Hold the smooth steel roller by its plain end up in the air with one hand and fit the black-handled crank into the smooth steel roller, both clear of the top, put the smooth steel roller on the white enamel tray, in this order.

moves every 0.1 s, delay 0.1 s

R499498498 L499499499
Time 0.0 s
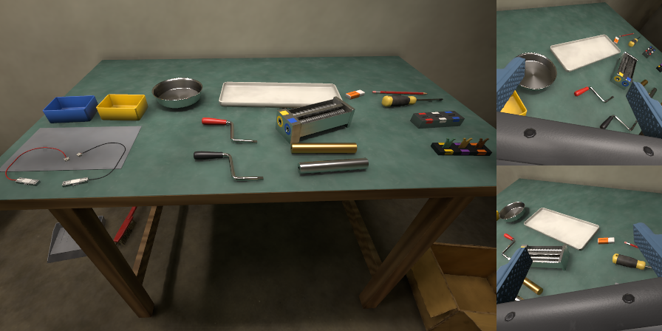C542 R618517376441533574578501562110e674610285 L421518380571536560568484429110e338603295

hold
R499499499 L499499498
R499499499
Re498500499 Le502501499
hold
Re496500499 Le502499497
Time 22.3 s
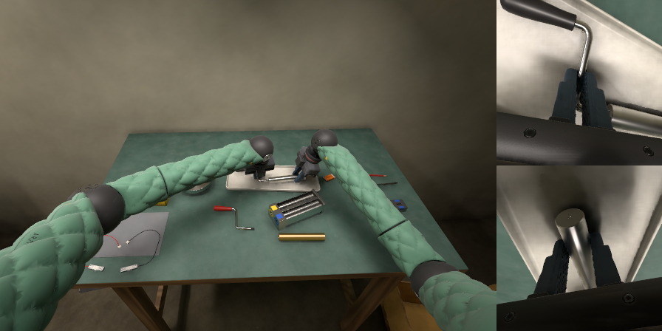C543 R549686433468594513513518402025e614656309 L510686435498594534598495520008e414614335

hold
R498498499500500500510 L500498498500500499512
R498498499500500500508
hold
hold
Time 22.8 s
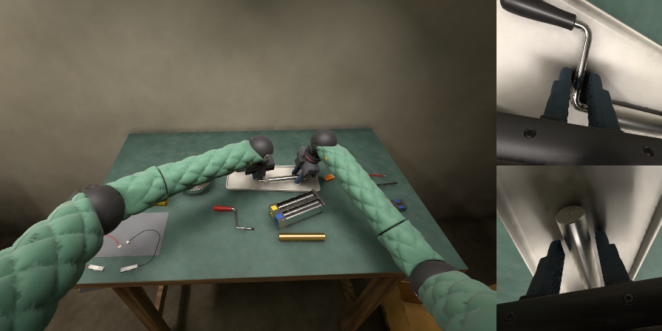C543 R548686433468594513513518402035e614656310 L510686435499594534598494520020e414614335

R501495498 L499495498
R503488497 L499488495
R505480495 L498480492
R506474493 L497474490500500500503
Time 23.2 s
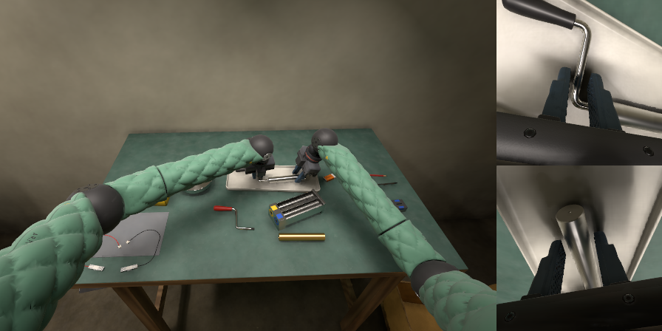C543 R549684433468594513513518402033e615656310 L510684434499594534598494520020e413614335

R506469489500500500518 L494469489500499500525
R506465486 L491464487
R506461483500500500537 L487461486500500500527
R505458480e506494503 L484459485
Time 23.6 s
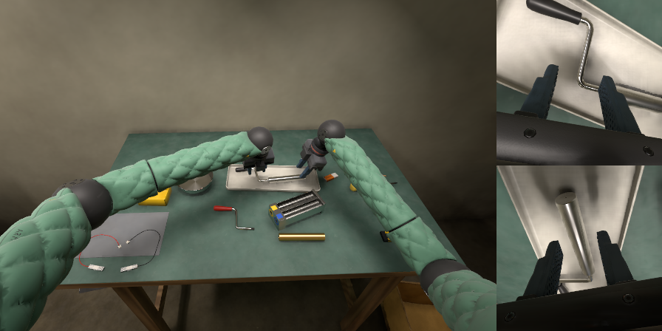C543 R552673429468594513512518402049e619653309 L508672430499594534598494521045e407610336

R503464481 L485464487
R502472485 L488471490
R501482491 L492483494
R500492496 L497492497
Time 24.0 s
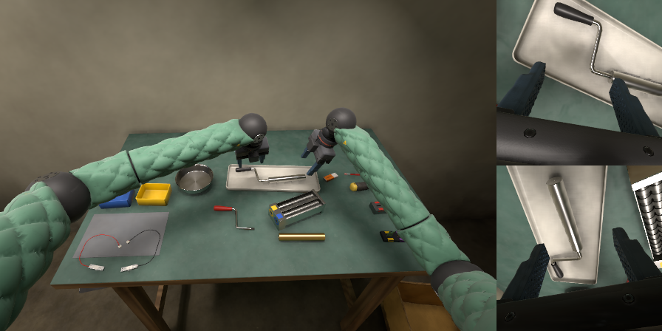C542 R554658422468594514512519403070e624651308 L503658426499594534598494520070e398604336

hold
hold
hold
hold
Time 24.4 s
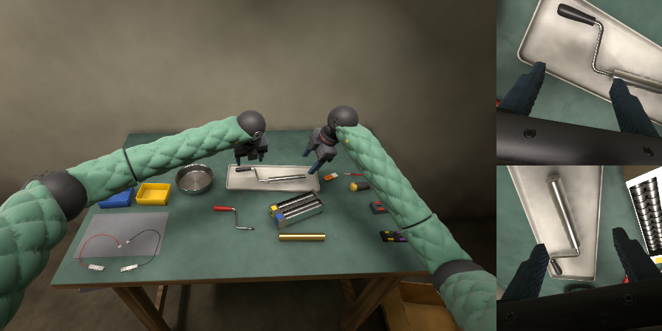C543 R554656421468594513512518402070e624651308 L502656425499594534598494520070e397604336

hold
R500496498 L499498498
R500496498 L499498498
hold
hold
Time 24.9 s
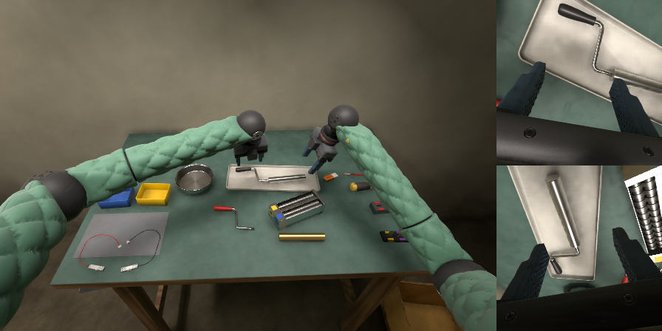C542 R554656421468594513512518402070e625651308 L502656425499594534598494520070e397604336

hold
hold
hold
hold
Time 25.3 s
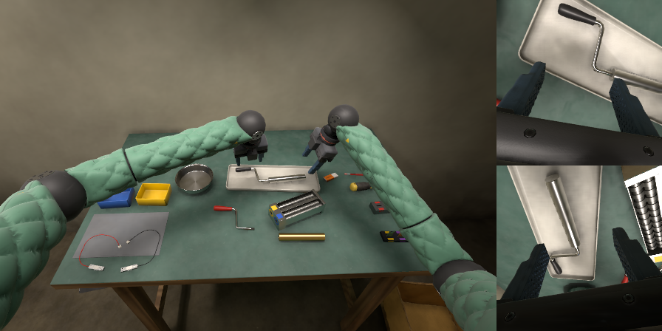C542 R554656421468594513512518402070e625651308 L502656425499594534598494520070e397604336

hold
hold
hold
hold
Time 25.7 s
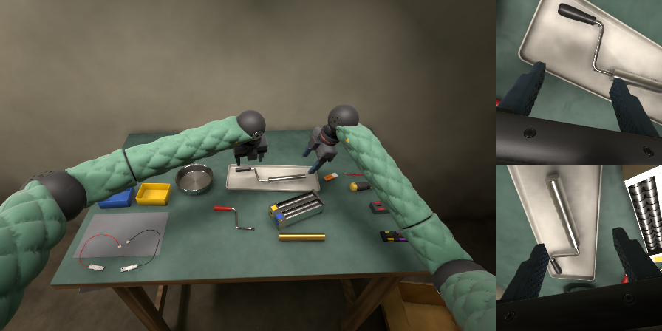C542 R554656421468594513512518402070e625651308 L502656425499594534598494520070e397604336

done
